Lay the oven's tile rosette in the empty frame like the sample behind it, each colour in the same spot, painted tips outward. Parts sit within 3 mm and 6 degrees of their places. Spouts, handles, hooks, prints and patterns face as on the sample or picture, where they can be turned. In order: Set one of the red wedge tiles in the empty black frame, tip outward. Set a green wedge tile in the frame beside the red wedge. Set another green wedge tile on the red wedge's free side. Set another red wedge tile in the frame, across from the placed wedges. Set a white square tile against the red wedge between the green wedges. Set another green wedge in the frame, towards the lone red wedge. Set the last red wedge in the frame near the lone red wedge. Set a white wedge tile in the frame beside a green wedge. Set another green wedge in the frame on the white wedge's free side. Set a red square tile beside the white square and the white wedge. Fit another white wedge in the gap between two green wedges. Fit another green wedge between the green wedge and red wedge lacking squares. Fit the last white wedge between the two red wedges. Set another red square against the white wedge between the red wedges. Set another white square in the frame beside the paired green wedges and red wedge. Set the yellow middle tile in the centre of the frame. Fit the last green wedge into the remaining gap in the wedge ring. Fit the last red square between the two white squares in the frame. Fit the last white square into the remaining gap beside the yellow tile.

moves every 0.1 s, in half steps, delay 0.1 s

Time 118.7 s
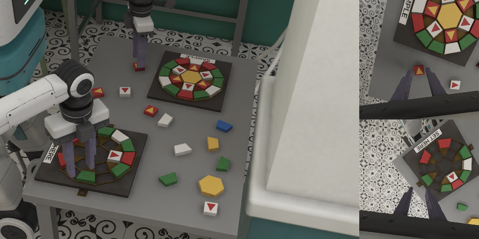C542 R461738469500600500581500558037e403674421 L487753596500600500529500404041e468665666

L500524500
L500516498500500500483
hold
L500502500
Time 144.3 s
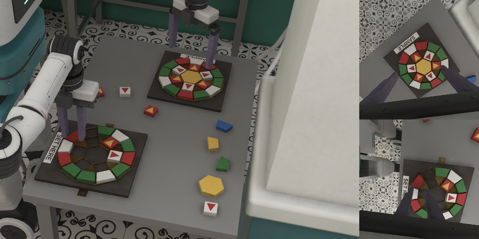C542 R453747508500600500598500480033e430689434 L525737586500600500577500436128e480662646

R587500572500514500500
R587500574500516500500
R589500572500516498500
R589502572500516498500
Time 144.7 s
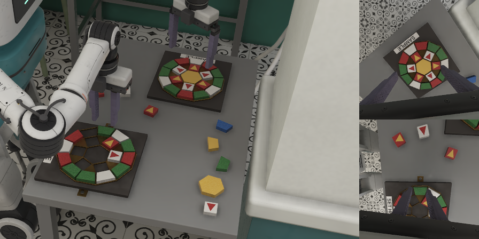C542 R471747523499600500595501469041e447690450 L525737586500600500577500436128e480662646

R589504572502514498500
R587508570502514498500
R580516563500512498500
R566522551500510496500
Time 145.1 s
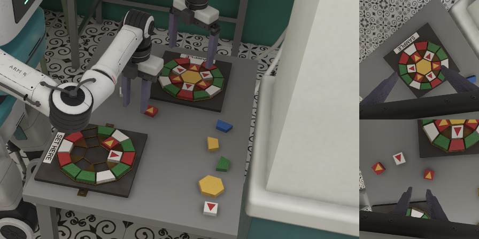C542 R490748539499600500591501459041e458690469 L525737586500600500577500436128e480662646

R547526537502508496500
R529522521
R513512509502502498500
R504504502
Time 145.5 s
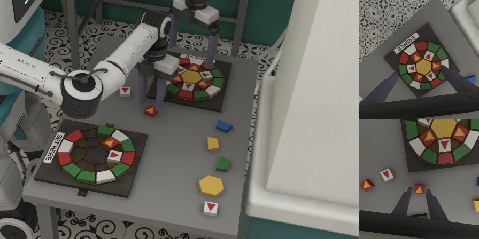C542 R499753546500600500589500454041e462690480 L525737586500600500577500436128e480662646

hold
hold
R500512500
R500524500
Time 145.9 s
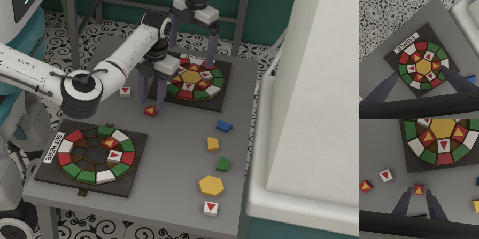C542 R499753546500600500589500454041e462690480 L525737586500600500577500436128e480662646

R500524500
R500516500500500500483
R500508500
hold
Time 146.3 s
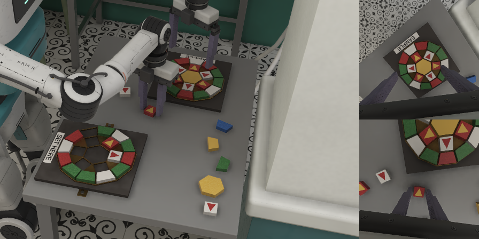C542 R499758546500600500589500454041e461692480 L525737586500600500577500436128e480662646

hold
R500498500
R500482500
R498466498500498500500
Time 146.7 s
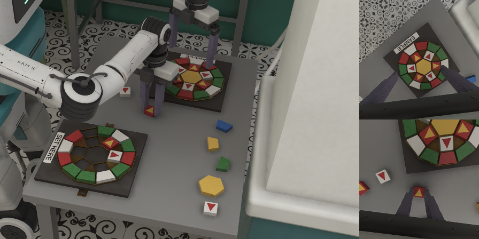C542 R499757546500600500589500454030e461693480 L525737586500600500577500436128e480662646

R486454486500482500490
R470454469498464500500
R452468449498442500500
R436486435500422502500
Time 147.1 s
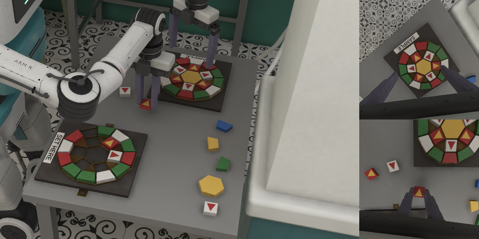C542 R493747539501600500598499479030e460688472 L525737586500600500577500436128e480662646

R427498426500412502500
R425500424498410502500
R423502424498408502500
R425502424498408502500
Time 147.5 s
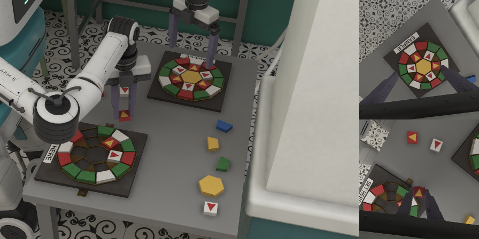C542 R477747523501600500590499544030e450686453 L525737586500600500577500436128e480662646

R425504424498408502500
R425506426498410502500
R432510431498418502500
R441512440498430502500
